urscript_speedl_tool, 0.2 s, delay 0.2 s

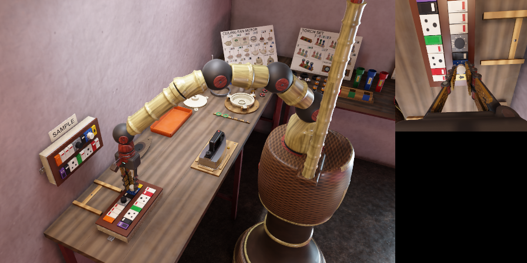R -283 1041 989, -1 100 -1, -90 0 43, 23. Base. Camera 1122, 0 61 80, 100 0 0

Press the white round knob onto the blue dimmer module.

speedl(in_tool([-0.001, 0.005, 0.003, 0.00, 0.00, 0.00]), a=5)
rq_move(232)
set_base([0.000, 0.000, 0.00])
